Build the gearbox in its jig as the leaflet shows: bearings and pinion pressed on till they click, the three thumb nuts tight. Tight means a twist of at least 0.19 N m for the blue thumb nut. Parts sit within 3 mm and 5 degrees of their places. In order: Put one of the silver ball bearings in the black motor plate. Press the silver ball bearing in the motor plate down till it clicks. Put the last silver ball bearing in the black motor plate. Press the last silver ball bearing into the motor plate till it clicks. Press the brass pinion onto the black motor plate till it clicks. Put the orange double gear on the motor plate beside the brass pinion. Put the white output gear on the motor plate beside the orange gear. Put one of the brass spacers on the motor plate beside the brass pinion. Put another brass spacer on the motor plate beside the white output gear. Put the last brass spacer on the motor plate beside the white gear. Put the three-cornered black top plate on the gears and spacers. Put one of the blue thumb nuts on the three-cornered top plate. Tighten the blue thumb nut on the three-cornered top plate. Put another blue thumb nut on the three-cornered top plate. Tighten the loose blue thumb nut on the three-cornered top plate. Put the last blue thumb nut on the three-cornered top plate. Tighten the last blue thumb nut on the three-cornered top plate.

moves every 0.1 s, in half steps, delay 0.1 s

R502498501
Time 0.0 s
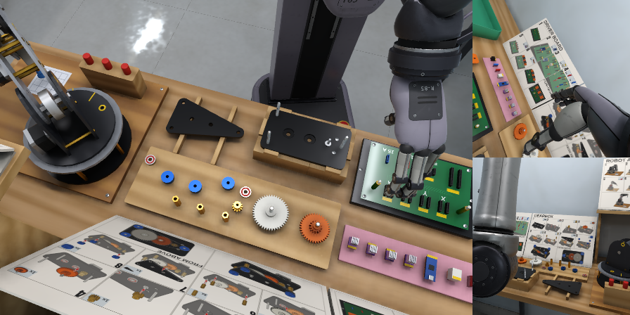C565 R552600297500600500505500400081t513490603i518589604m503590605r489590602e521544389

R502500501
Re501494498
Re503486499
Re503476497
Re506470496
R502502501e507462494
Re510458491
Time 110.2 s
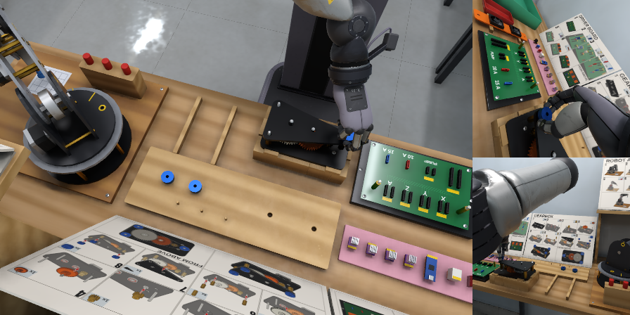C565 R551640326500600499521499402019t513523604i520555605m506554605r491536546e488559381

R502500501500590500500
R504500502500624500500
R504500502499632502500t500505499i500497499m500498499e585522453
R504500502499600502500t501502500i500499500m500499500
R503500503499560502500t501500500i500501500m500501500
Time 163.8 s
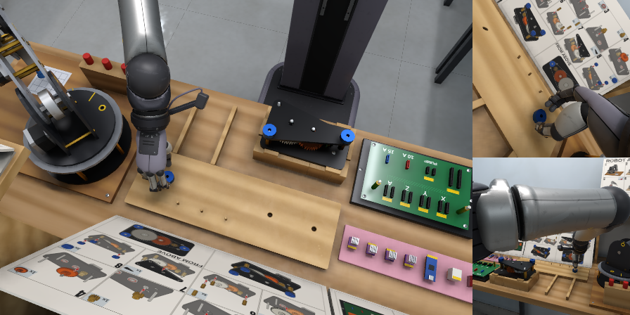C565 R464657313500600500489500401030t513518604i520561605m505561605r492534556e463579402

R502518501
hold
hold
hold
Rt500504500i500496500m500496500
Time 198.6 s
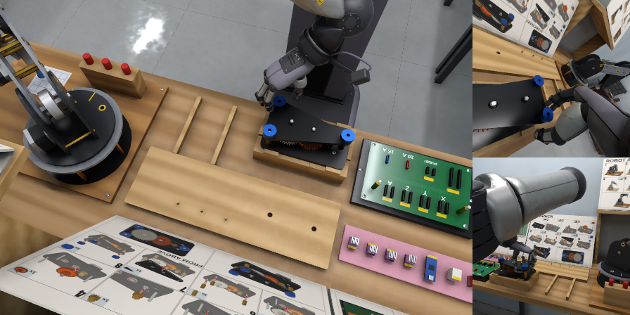C565 R520641345500600500405500469039t509511604i520562605m505563605r492534554e482566383

R500458504500482500500
R502444505500468500500
R504436506502456501500
R506432507502452501500e469464543
R507430509500450500500
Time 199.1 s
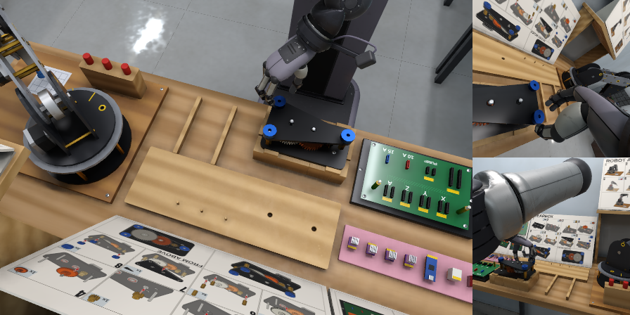C565 R520632345500600500412500453034t512515604i520562605m505563605r492534555e478559388

R510432513500448500500
R514434519500448500500
R520438526499448502500
R524450532499452502500
R525464534500460500500
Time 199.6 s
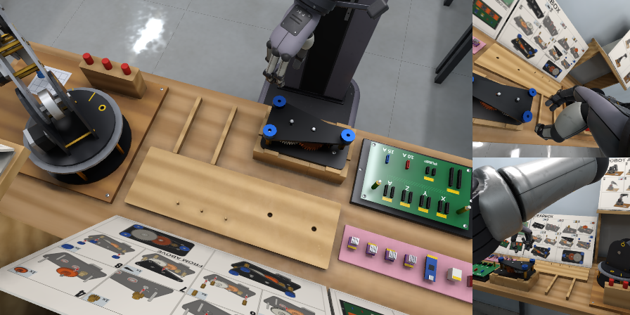C565 R522620349500600500433500426034t512515604i520562605m505563605r492534555e473553398

R520478530500472500500
Re490502513
hold
hold
hold
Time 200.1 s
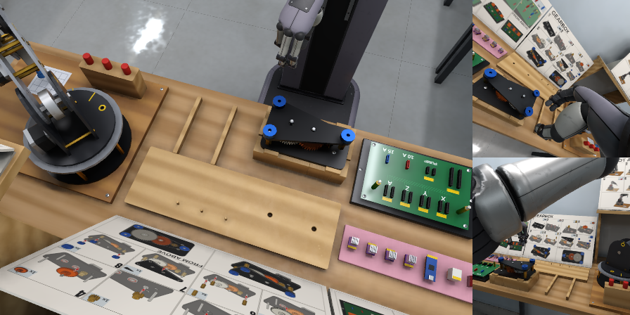C565 R525616353500600499445499416034t512515604i520562605m505563605r492534555e471553401

hold
hold
hold
hold
hold
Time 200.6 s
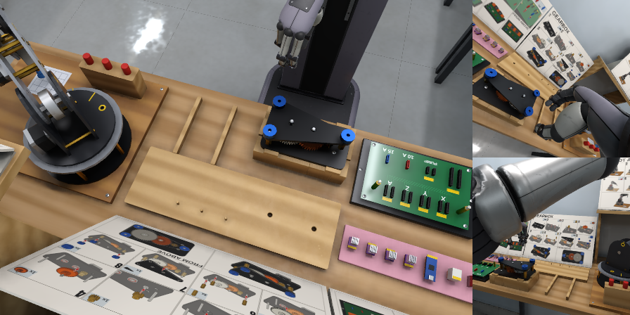C565 R525616353500600500445500416034t512515604i520562605m505563605r492534555e470553401

hold
hold
hold
hold
hold
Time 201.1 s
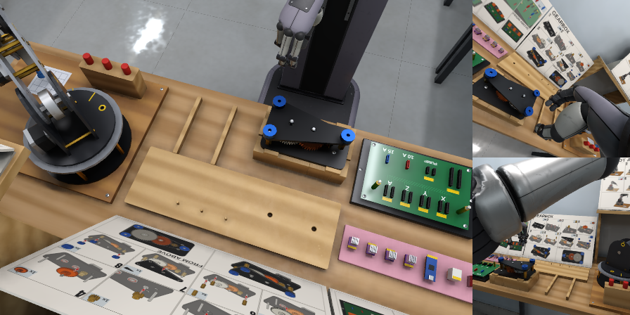C565 R525616353500600500445500416034t512515604i520562605m505563605r492534555e470553401

done
